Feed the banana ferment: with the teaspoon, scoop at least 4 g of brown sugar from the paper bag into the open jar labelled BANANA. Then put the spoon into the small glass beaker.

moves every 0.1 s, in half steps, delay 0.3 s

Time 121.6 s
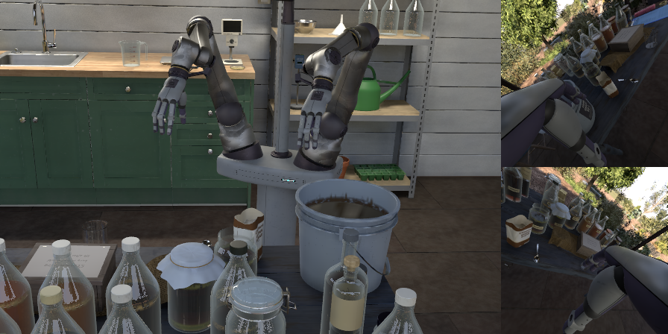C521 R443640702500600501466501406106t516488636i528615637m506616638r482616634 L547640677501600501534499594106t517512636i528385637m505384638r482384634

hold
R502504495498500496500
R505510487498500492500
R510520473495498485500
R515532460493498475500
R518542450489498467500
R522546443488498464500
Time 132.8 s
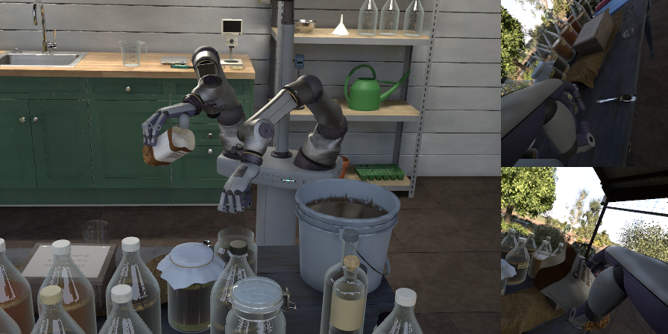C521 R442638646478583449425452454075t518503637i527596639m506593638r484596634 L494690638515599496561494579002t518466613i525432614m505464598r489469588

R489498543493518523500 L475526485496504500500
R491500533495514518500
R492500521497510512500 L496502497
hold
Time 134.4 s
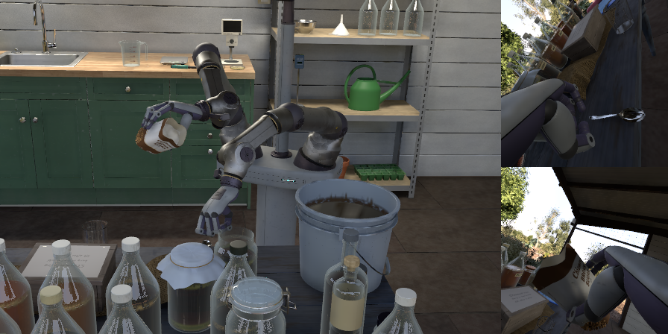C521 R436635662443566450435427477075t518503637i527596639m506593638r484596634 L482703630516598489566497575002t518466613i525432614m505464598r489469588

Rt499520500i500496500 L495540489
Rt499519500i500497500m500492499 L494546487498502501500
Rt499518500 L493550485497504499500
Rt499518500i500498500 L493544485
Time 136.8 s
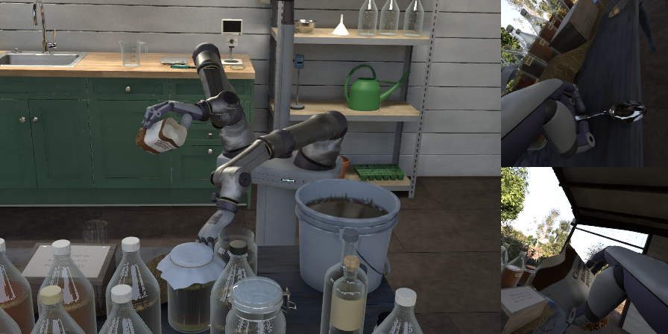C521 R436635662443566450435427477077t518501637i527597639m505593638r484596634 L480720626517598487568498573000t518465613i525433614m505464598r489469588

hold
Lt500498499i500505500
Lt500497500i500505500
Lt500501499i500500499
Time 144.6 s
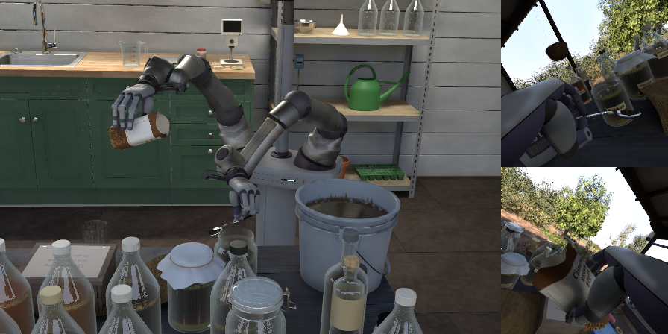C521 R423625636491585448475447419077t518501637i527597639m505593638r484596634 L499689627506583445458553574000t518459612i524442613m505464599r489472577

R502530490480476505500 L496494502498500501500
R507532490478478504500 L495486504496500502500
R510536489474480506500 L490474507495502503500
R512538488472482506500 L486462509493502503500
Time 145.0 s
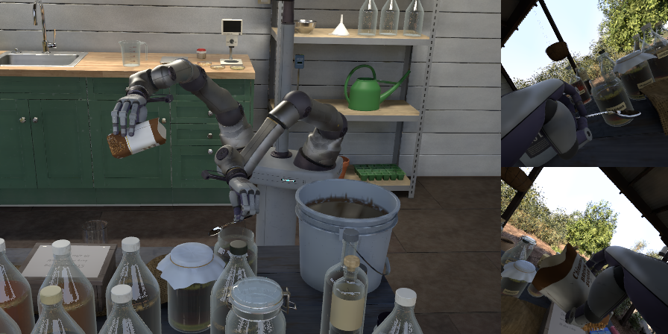C521 R422629633501577437492437423077t518501637i527597639m506593638r484596634 L499689627506583444458553574000t518459612i524442613m506464599r489472577

R516538486472486506500 L481450511492502506500
R517538483469490505500 L477448513492504506500
R519538484467492504500 L477446513492504506500
R518540487467494504500 L477446513490502507500
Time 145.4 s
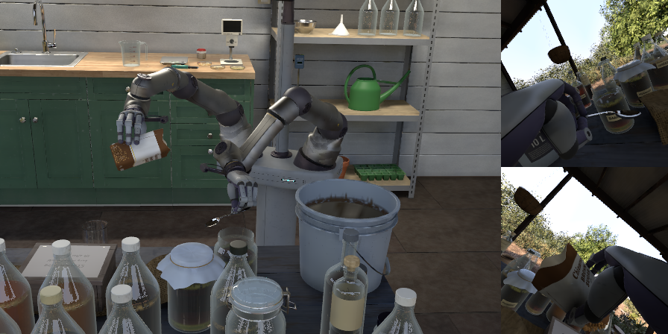C521 R424636630507563423505423437078t518501637i527597639m506593638r484596634 L496682628503580440458555572000t518459612i524442613m506464599r489472577

R522536490468496506500 L478444515489502505500
R521536493468500506500 L480446514489504505500
R522536494467502504500 L480448514490504507500
R521536497467504504500 L482450513490502507500
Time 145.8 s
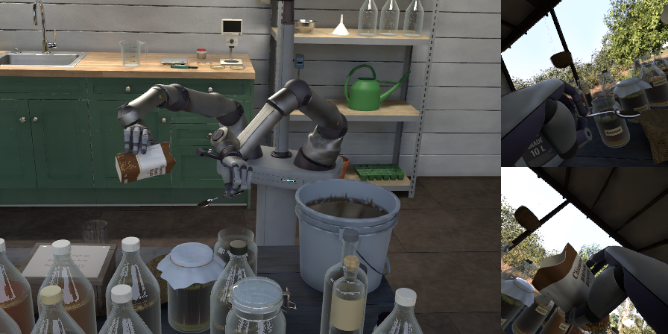C521 R428644626508544411510410457078t518501637i527597639m506593638r484596634 L491670631498576435456558569000t518459612i524442613m506464599r489472577

R517526499473504504500 L486464509493502503500
R512520501483502501500 L489474505495502503500
R507508501491500500500 L495486503
R504502498496500502500 L498494501
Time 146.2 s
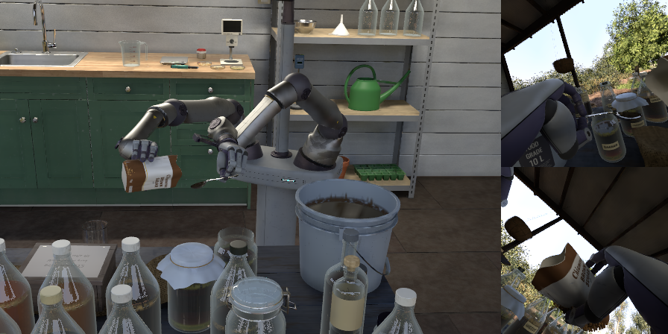C521 R432650625505522403513403479078t518501637i527597639m506593638r484596634 L487659633494571430456561565000t518459612i524442613m505464599r489472577

R502498499
R500500500500500500500
R500500500
hold
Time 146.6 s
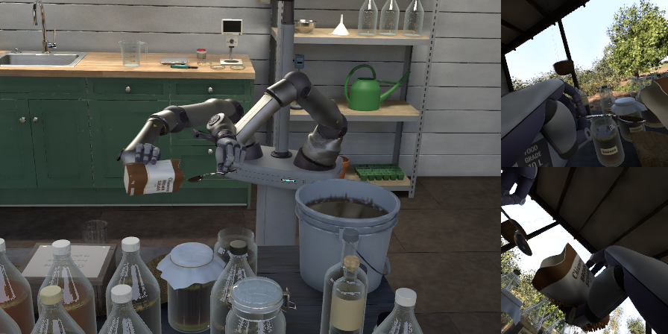C521 R433652625504516401514402485078t518501637i527597639m505593638r484596634 L485657634493569428456562565000t518459612i524442613m506464599r489472577

hold
hold
hold
hold
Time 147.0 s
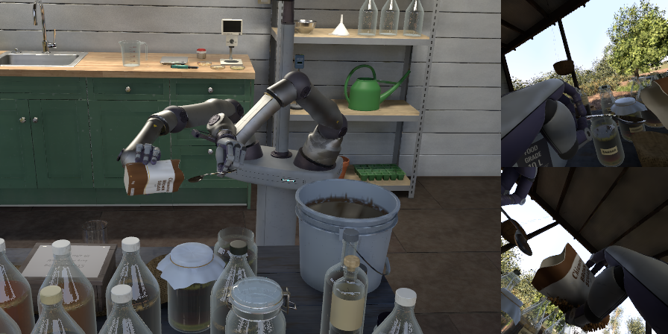C521 R434652625504516401513402484078t518501637i527597639m506593638r484596634 L485657634493569428456562565000t518459612i524442613m505464599r489472577

hold
hold
hold
hold
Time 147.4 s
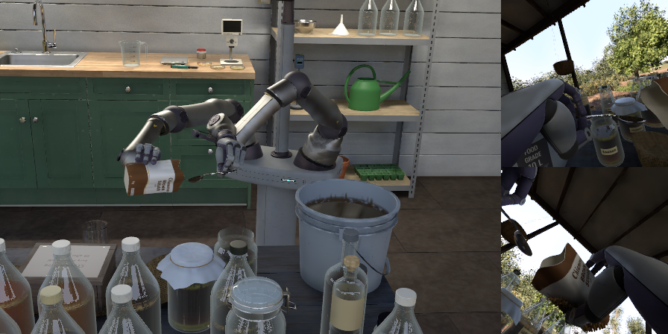C521 R434652625504516401513402484078t518501637i527597639m505593638r484596634 L485657634493569428456562565000t518459612i524442613m506464599r489472577

hold
hold
hold
hold
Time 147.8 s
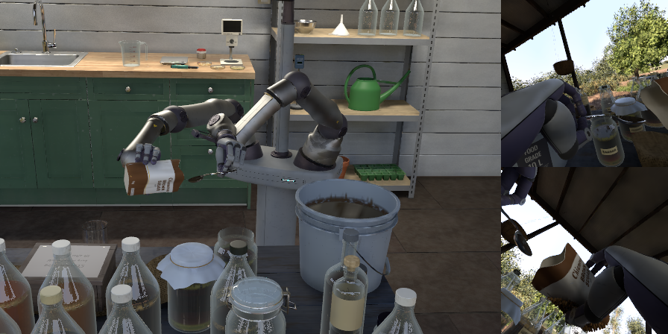C521 R434652625504516401513402484078t518501637i527597639m506593638r484596634 L485657634493569428456562565000t518459612i524442613m506464599r489472577

hold
hold
hold
hold
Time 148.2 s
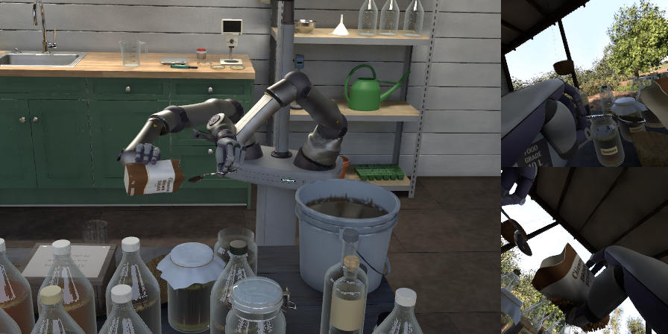C521 R434652625504516401513402484078t518501637i527597639m506593638r484596634 L485657634493569428456562565000t518459612i524442613m506464599r489472577

hold
hold
hold
hold
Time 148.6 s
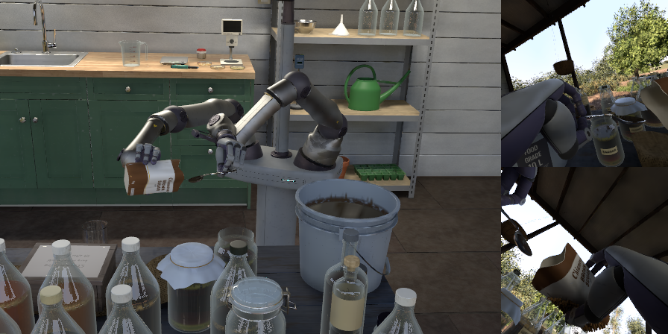C521 R434652625504516401513402484078t518501637i527597639m505593638r484596634 L485657634493569428456562565000t518459612i524442613m505464599r489472577

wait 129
R503496501 L503496501
R506492499498500501500 L504490500498500501500
R512484497 L510480498499498503500
R515480495497500499500 L514476496499496503500
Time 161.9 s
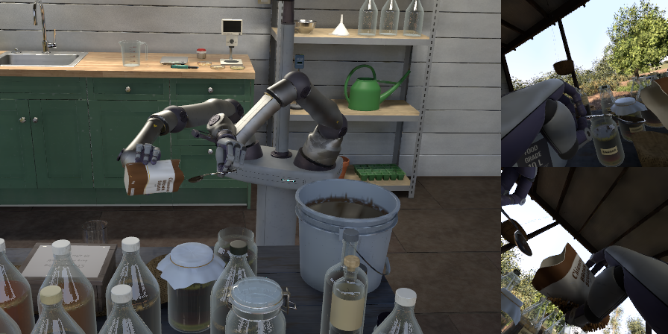C521 R434652625504516401513402484078t518501637i527597639m505593638r484596634 L485657634493569428456562565000t518459612i524442613m506464599r489472577

R519472493496498500500 L514472498
R523470492 L514470496496498502500
R525468493496500502500 L515470495497496504500
R523470493496500500500 L513474494
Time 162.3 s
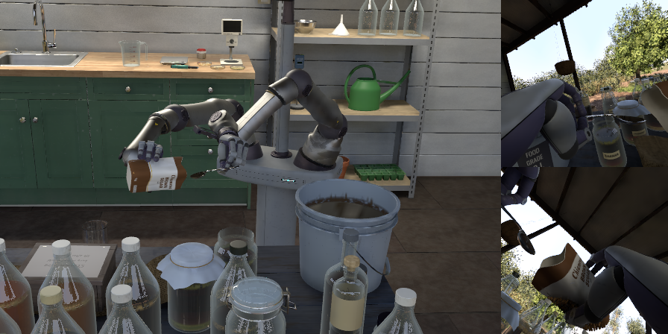C521 R436649624504515401513402486078t518501637i527597639m506593638r484596634 L487653633493569428454562564000t518459612i524442613m506464599r489472577

R521476493 L500478491
R517476494496498502500 L485484487499502498500
R514482496 L467494482499506494500
R507490497 L457502478499508494500
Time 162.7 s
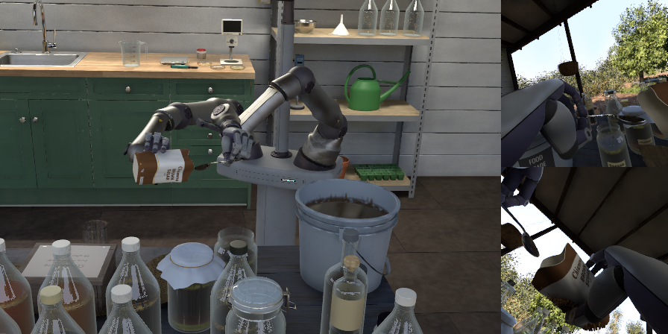C521 R441642622505512401513402488078t518501637i527597639m506593638r484596634 L490647632493568427452562562000t518459612i524442613m506464599r489472577

L452506478499506494500
L456506481500504496500
L459506484501504497500
L465502486499504498500
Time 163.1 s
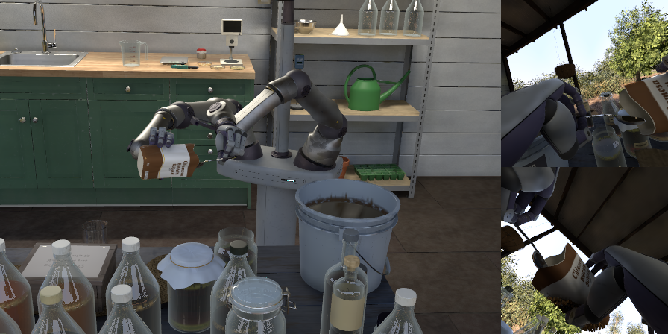C521 R444639621505511401514402490078t518501637i527597639m506593638r484596634 L484645628493568427456564563000t518459612i524442613m506464599r489472577

L467500487
L470500488500502500500
L471500489499502503500m500499502
L473502489498502505500
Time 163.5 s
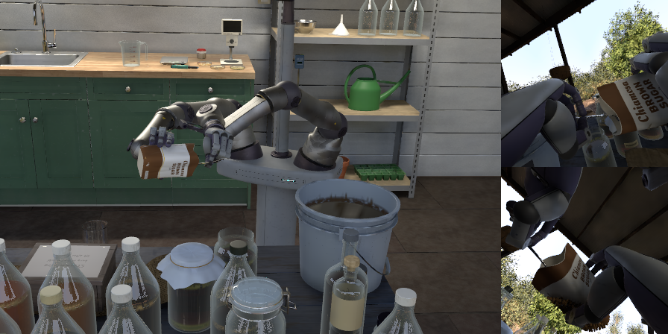C521 R444639621505511401514402490078t518501637i527597639m505593638r484596634 L476646624493569428459564565000t518459612i524442613m505464599r489472577

L476504491498502510500
L482504495496500515500
L491504500493498519500
L499502503492498521500
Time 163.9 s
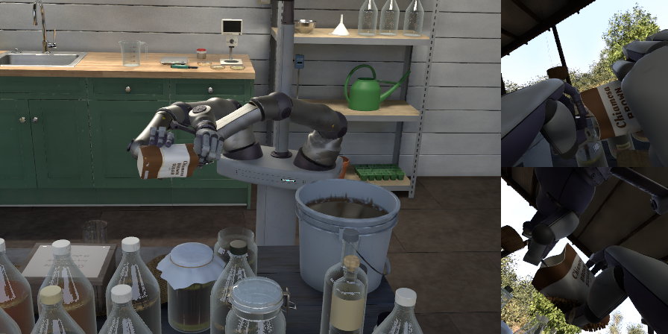C521 R444639621505511401514402490078t518501637i527597639m505593638r484596634 L469646622491568427459564565000t518458612i524442613m505463599r489472577

L509498505491496519500
L515496508491494518500
L519496513493494514500
L522494514493492510500m500498503
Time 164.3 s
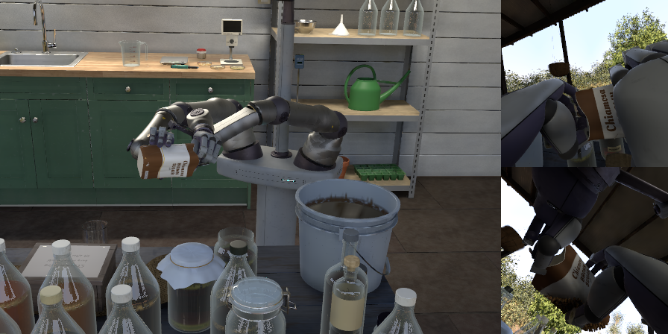C521 R444639621505511401514402490078t518501637i527597639m505593638r484596634 L466647621483564425450560562000t517458612i524442613m505463599r489472577

L525494515496490506500
L525496517498490505500
L528494518499490503500
L525498517500492500500
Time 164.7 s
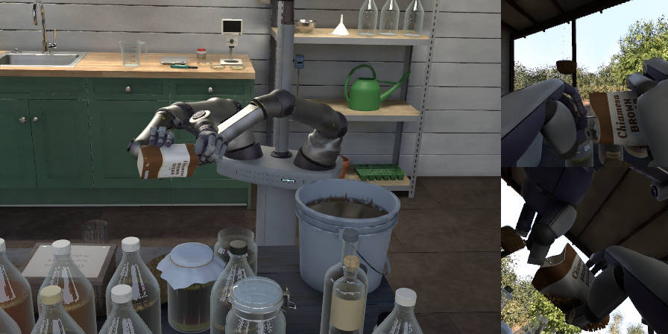C521 R444639621505511401514402490078t518501637i527597639m505593638r484596634 L470645623480557420441559556000t517459612i524442613m506463600r489472577

L522496514500494500500
L515500508500494500500
hold
hold
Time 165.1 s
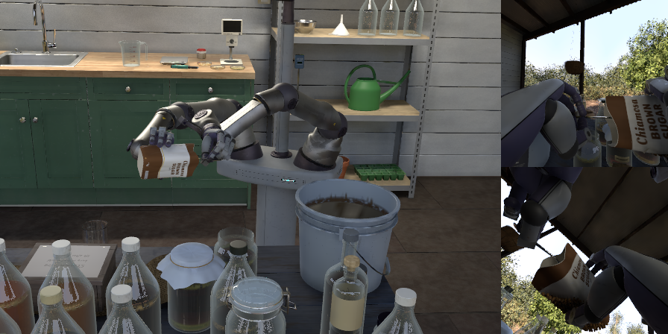C521 R444639621505511401514402490078t518501637i527597639m505593638r484596634 L476644627484555418436558551000t517459612i524442613m505463600r489472577

hold
hold
hold
hold
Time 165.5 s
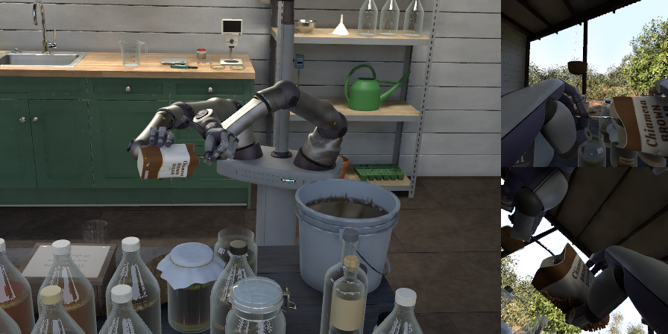C521 R444639621505511401514402490078t518501637i527597639m505593638r484596634 L478644628486555418435558549000t517459612i524442613m506463600r489472577

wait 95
L505498502501498502500
L509500505
L518500509503494501500
L523500511503490501500m500500501
L529500515504488503500
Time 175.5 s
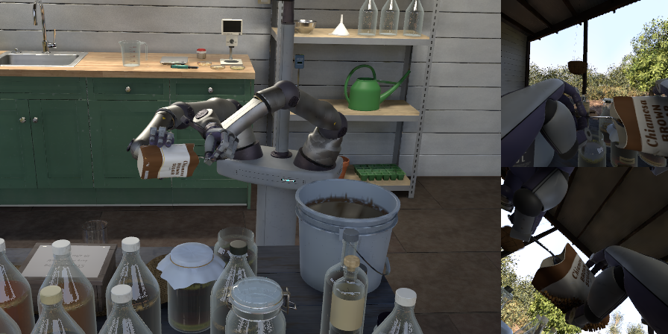C521 R444639621505511401514402490078t518501637i527597639m506593638r484596634 L479644628487555418434557549000t517459612i524442613m506463600r489472577

L536502516504486503500
L540504510504486503500m500500501
L539510497504488500500
L539514484503490501500m500500502
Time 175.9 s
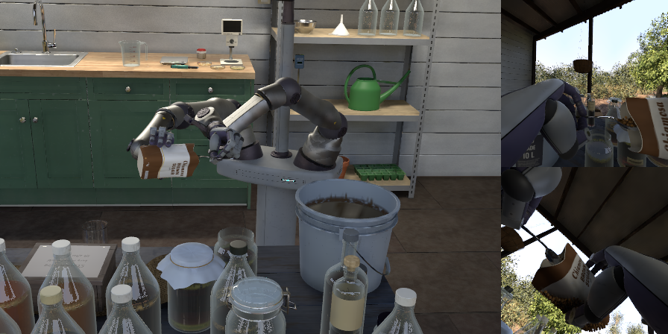C521 R444639621505511401514402490078t518501637i527597639m505593638r484596634 L483645631491556418431556546000t518459612i524442613m505463600r489472577

L536520472503494501500m500499502
L537526461
L536530454
L538530454
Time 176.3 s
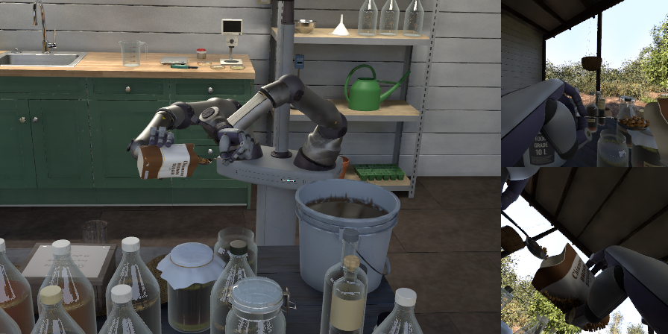C521 R444639621505511401514402490078t518501637i527597639m506593638r484596634 L492646631498558419426554541000t518459612i524442613m505463600r489472577

L535530453
L533530453
L531528453499500498500
L528524452501500497500
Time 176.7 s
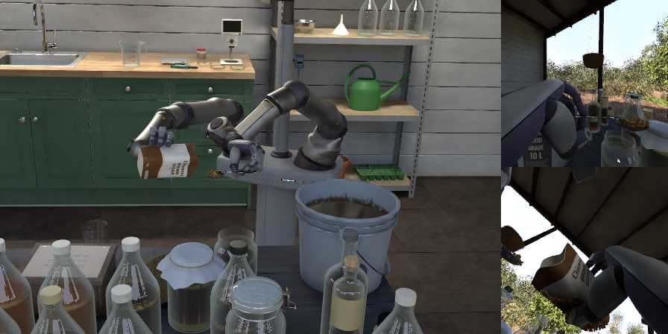C521 R444639621505511401514402490078t518501637i527597639m506593638r484596634 L500653622499559419426553540000t518459612i524442613m506463600r489472577

L522524452501500497500
L520522453501498497500
L520522453503498496500
L518520454503500496500
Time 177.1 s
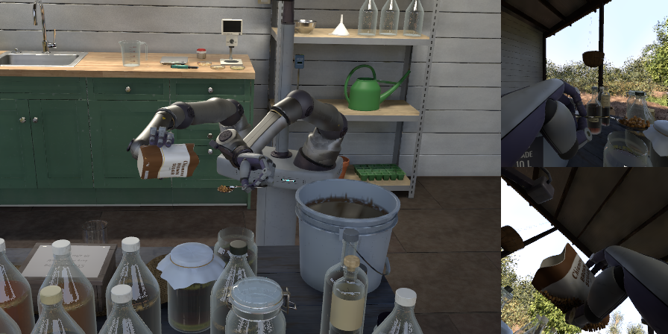C521 R444639621505511401514402490078t518501637i527597639m506593638r484596634 L507659611499559420426554541000t518459612i524442613m506463600r489472577

L518520454503500496500
L513518461501500497500
L512516468501498497500
L508510479
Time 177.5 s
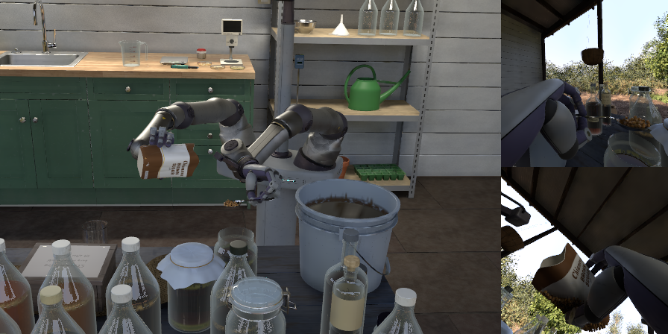C521 R444639621505511401514402490078t518501637i527597639m506593638r484596634 L512664601502561421427555541000t518459612i524442613m505463600r489472577

L505506487499500498500
hold
hold
hold
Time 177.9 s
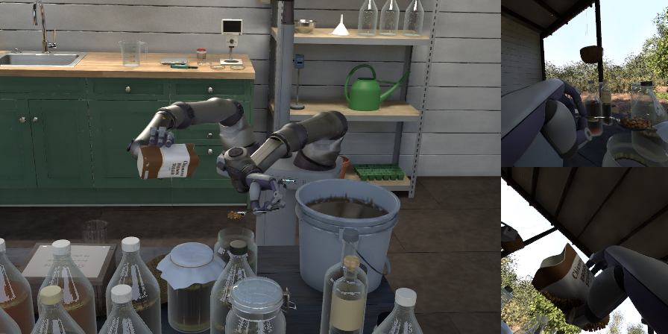C521 R444639621505511401514402490078t518501637i527597639m505593638r484596634 L514667594503563422428556541000t518459612i524442613m506463600r489472577

hold
hold
hold
hold
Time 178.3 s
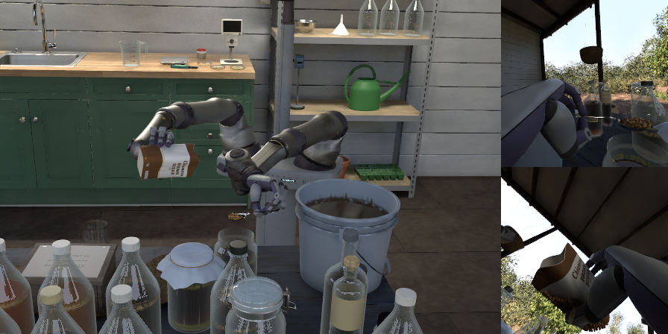C521 R444639621505511401514402490078t518501637i527597639m506593638r484596634 L515667593504562422428556541000t518459612i524442613m505463600r489472577

hold
hold
hold
hold
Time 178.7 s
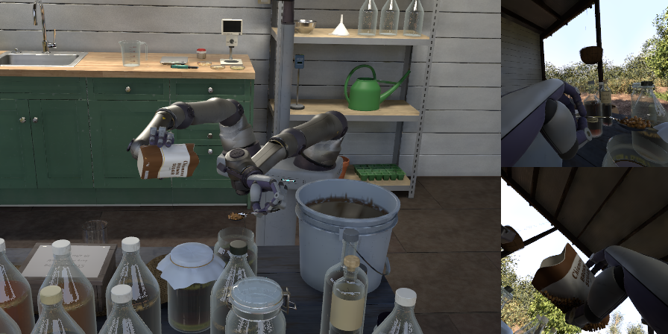C521 R444639621505511401514402490078t518501637i527597639m505593638r484596634 L515667593504562422428556541000t518459612i524442613m506463600r489472577

hold
hold
hold
hold
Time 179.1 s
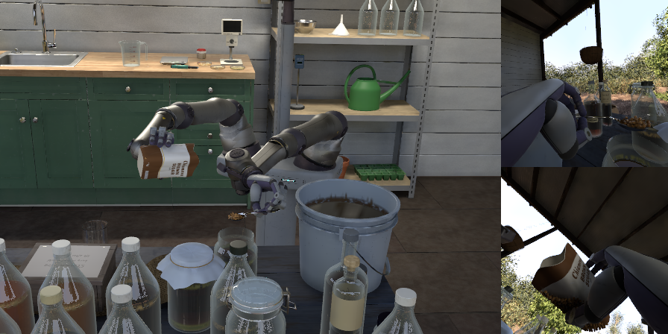C521 R444639621505511401514402490078t518501637i527597639m505593638r484596634 L515667593504562422428556541000t518459612i524442613m505463600r489472577

hold
hold
hold
hold
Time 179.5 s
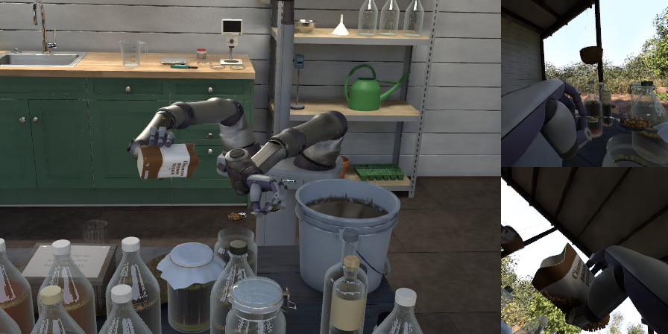C521 R444639621505511401514402490078t518501637i527597639m505593638r484596634 L515667593504562422428556541000t518459612i524442613m506463600r489472577

hold
hold
hold
hold
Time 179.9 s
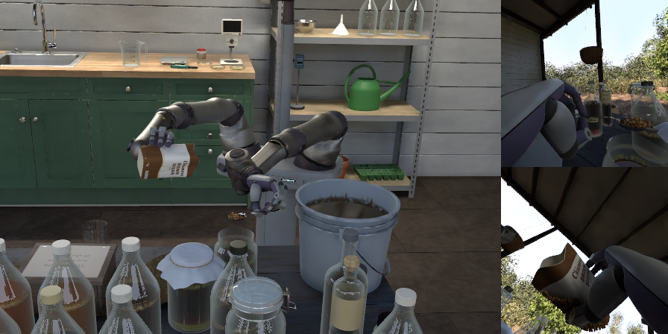C521 R444639621505511401514402490078t518501637i527597639m505593638r484596634 L515667593504562422428556541000t518459612i524442613m505463600r489472577

hold
hold
hold
hold
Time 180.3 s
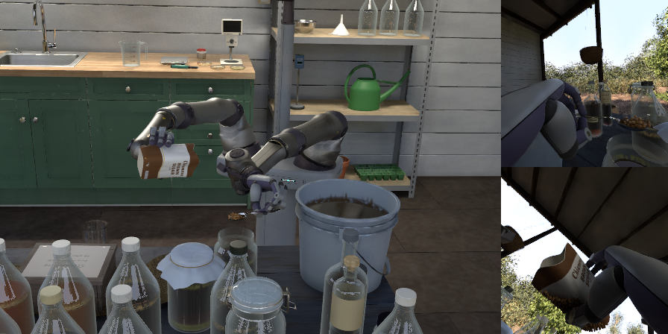C521 R444639621505511401514402490078t518501637i527597639m505593638r484596634 L515667593504562422428556541000t518459612i524442613m505463600r489472577

hold
hold
hold
hold
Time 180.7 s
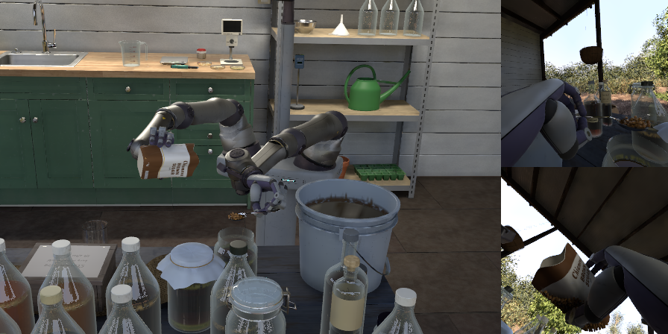C521 R444639621505511401514402490078t518501637i527597639m506593638r484596634 L515667593504562422428556541000t518459612i524442613m506463600r489472577

hold
hold
hold
hold
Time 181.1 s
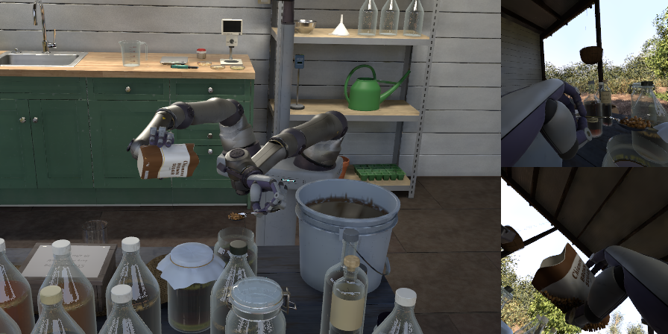C521 R444639621505511401514402490078t518501637i527597639m505593638r484596634 L515667593504562422428556541000t518459612i524442613m506463600r489472577

hold
hold
hold
hold
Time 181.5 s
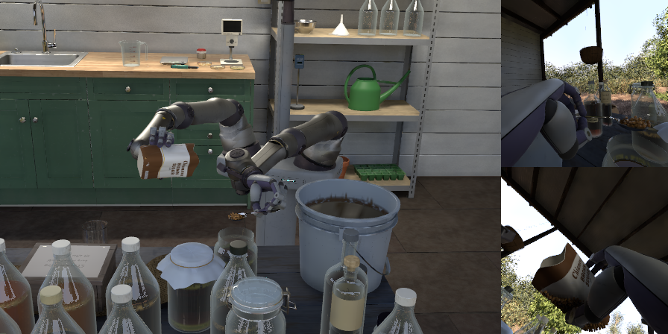C521 R444639621505511401514402490078t518501637i527597639m505593638r484596634 L515667593504562422428556541000t518459612i524442613m505463600r489472577

hold
hold
hold
hold
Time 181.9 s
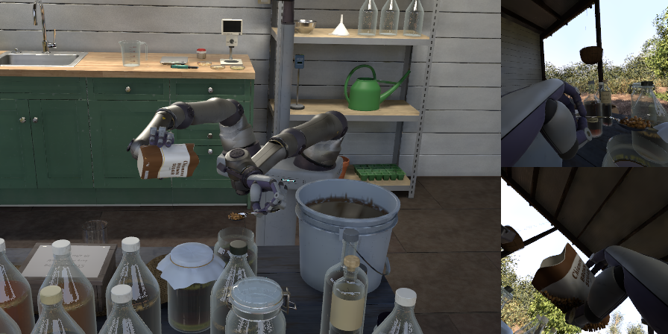C521 R444639621505511401514402490078t518501637i527597639m506593638r484596634 L515667593504562422428556541000t518459612i524442613m505463600r489472577

hold
hold
hold
hold
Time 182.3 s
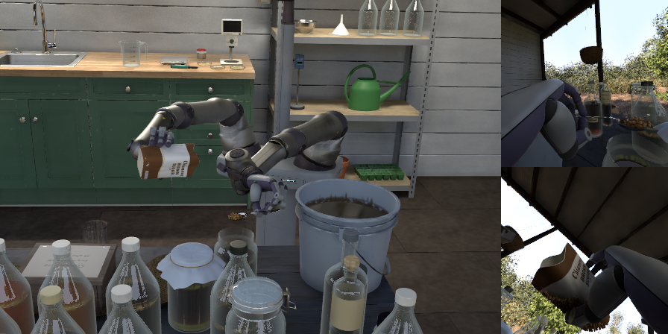C521 R444639621505511401514402490078t518501637i527597639m506593638r484596634 L515667593504562422428556541000t518459612i524442613m505463600r489472577

hold
hold
hold
hold
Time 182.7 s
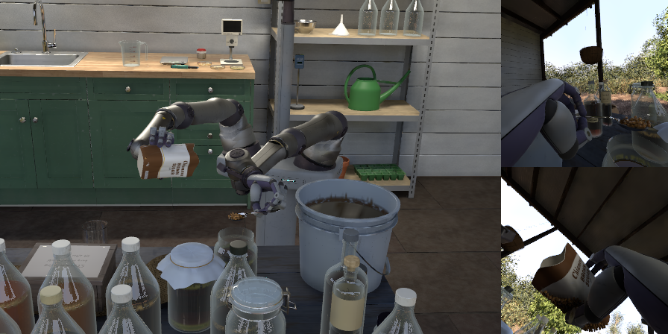C521 R444639621505511401514402490078t518501637i527597639m505593638r484596634 L515667593504562422428556541000t518459612i524442613m506463600r489472577

hold
hold
hold
hold
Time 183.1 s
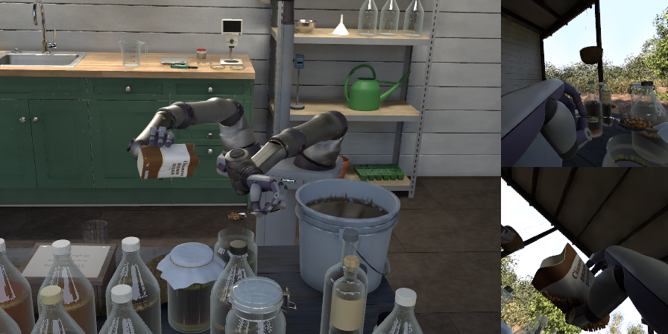C521 R444639621505511401514402490078t518501637i527597639m505593638r484596634 L515667593504562422428556541000t518459612i524442613m505463600r489472577

hold
hold
hold
hold
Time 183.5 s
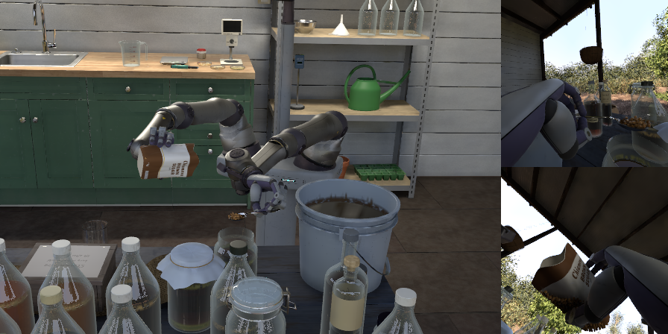C521 R444639621505511401514402490078t518501637i527597639m506593638r484596634 L515667593504562422428556541000t518459612i524442613m506463600r489472577

hold
hold
hold
hold
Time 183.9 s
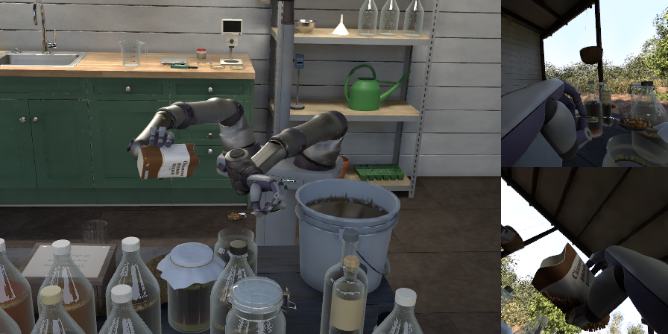C521 R444639621505511401514402490078t518501637i527597639m505593638r484596634 L515667593504562422428556541000t518459612i524442613m506463600r489472577

hold
hold
hold
hold
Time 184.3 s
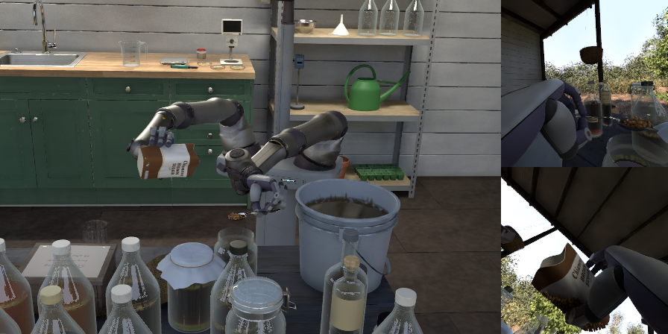C521 R444639621505511401514402490078t518501637i527597639m506593638r484596634 L515667593504562422428556541000t518459612i524442613m506463600r489472577

hold
hold
hold
hold
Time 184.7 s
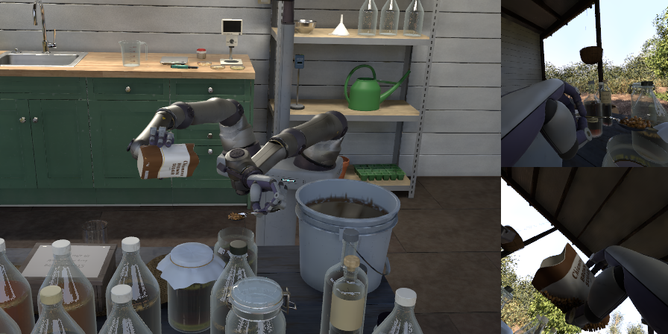C521 R444639621505511401514402490078t518501637i527597639m505593638r484596634 L515667593504562422428556541000t518459612i524442613m506463600r489472577

hold
hold
hold
hold
